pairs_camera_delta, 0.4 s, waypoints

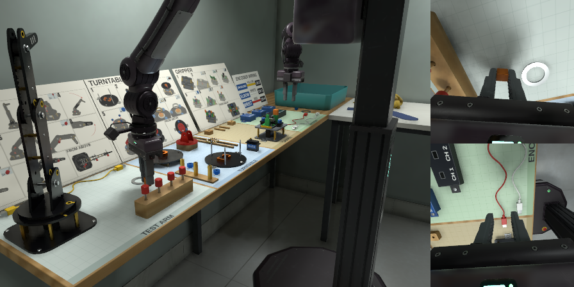R 333 -204 1482, 1 95 30, 83 16 -54, 29. L -182 95 887, 2 95 31, -59 -24 77, 19. Base. Camera 387, -1 -95 -30

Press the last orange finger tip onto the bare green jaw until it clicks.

R: position x=+0 y=+0 z=+0 | L: position x=+20 y=-70 z=+2 rotation rx=+0.0 ry=-1.0 rz=-0.2 grip=-19 | base forward=+0 left=+0 turn_left=+0.0
